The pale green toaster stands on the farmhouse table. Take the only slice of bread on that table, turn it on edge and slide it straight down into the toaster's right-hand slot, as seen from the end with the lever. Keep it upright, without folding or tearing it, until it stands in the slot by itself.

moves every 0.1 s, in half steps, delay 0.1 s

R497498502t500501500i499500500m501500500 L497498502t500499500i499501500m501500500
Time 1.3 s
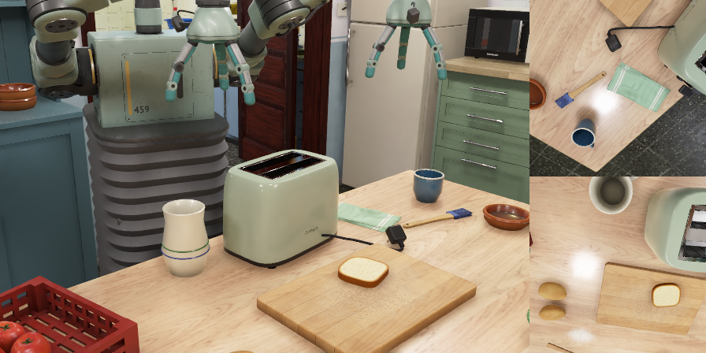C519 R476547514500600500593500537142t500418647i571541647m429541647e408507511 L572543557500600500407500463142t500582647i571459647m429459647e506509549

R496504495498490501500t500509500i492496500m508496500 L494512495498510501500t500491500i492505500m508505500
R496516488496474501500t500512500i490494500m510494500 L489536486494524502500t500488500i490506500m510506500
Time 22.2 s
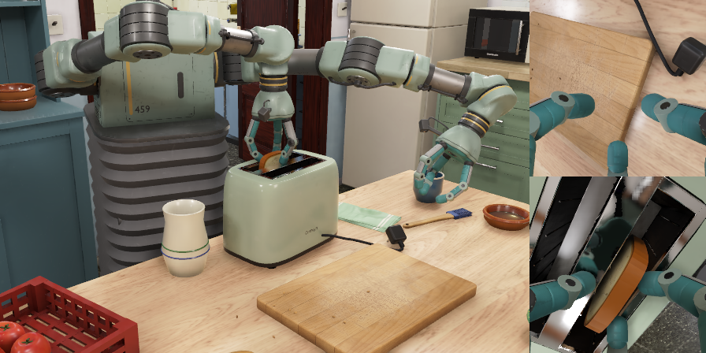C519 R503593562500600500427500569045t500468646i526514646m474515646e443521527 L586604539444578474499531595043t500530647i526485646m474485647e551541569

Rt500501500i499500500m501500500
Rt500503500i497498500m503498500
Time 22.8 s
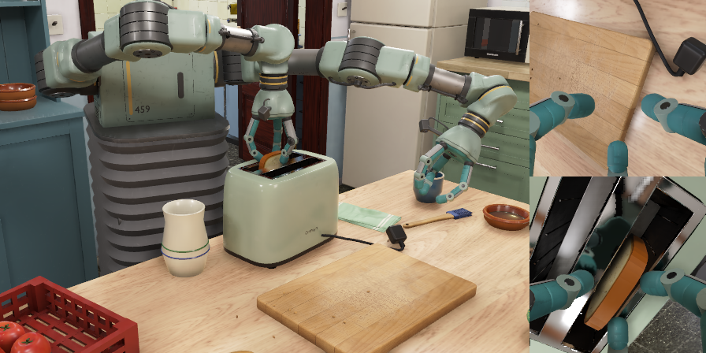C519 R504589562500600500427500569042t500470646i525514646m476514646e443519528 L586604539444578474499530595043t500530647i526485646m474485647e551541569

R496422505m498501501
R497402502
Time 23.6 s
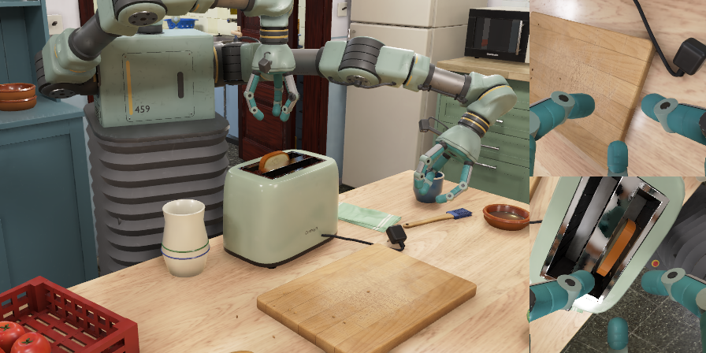C519 R504568562500600500427500568044t500470646i526515647m474515647e439506533 L586604539444578474499531595043t500530647i526485646m474485647e551541569

hold
hold
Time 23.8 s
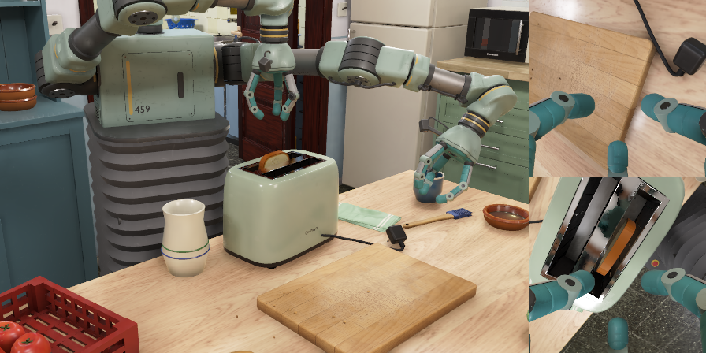C519 R504568562500600500427500568044t500470646i526515647m474515647e439506533 L586604539444578474499530595043t500530647i526485646m474485647e551541569

hold
hold
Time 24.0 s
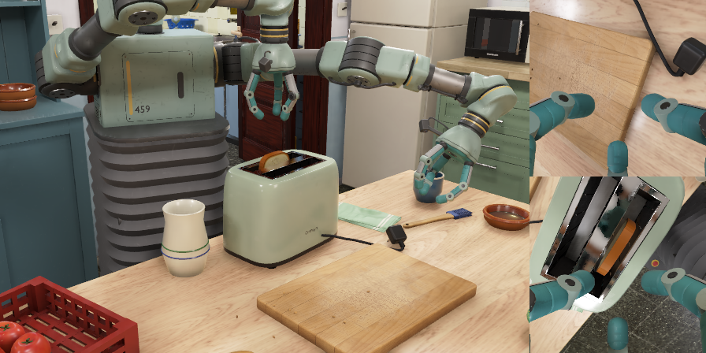C519 R504568562500600500427500568044t500470646i526515647m474515647e439506533 L586604539444578474499530595043t500530647i526485646m474485647e551541569

hold
hold
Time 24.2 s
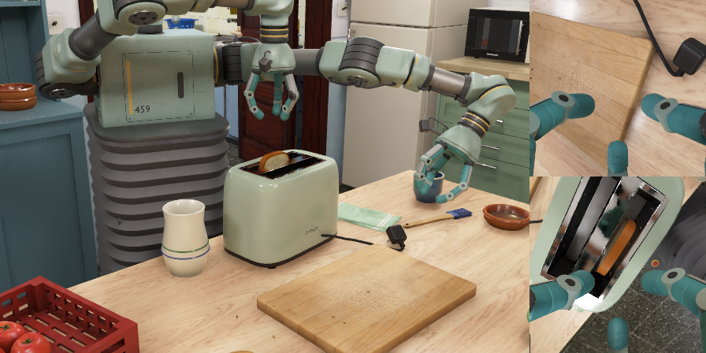C519 R504568562500600500427500568044t500470646i526515647m474515647e439506533 L586604539444578474499531595043t500530647i526485646m474485647e551541569

hold
hold
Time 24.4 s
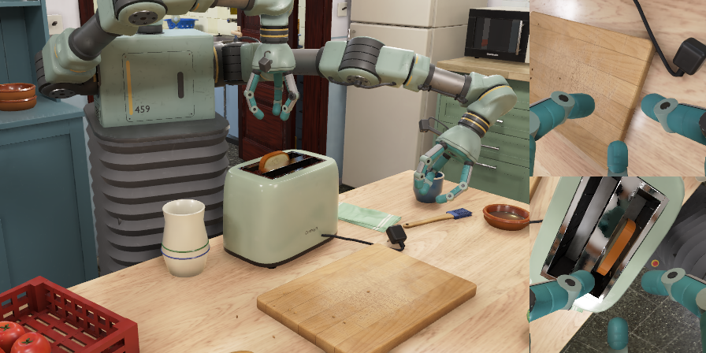C519 R504568562500600500427500568044t500470646i526515647m474515647e439506533 L586604539444578474499531595043t500530647i526485646m474485647e551541569

done
